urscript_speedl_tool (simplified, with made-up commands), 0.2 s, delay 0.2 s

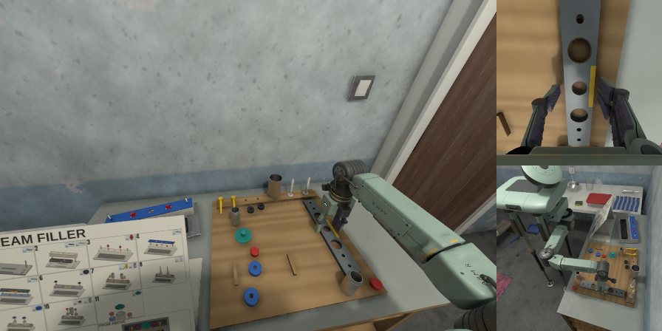R 295 538 406, 0 100 0, 99 0 16, 65. Base. Head -9 34. Camera 1361, 0 55 83, 100 0 0

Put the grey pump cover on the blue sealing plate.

speedl(in_tool([0.000, -0.002, 0.005, 0.00, 0.00, 0.00]), a=5)
rq_move(118)
set_base([0.000, 0.000, 0.00])
set_head([0.00, 0.00])
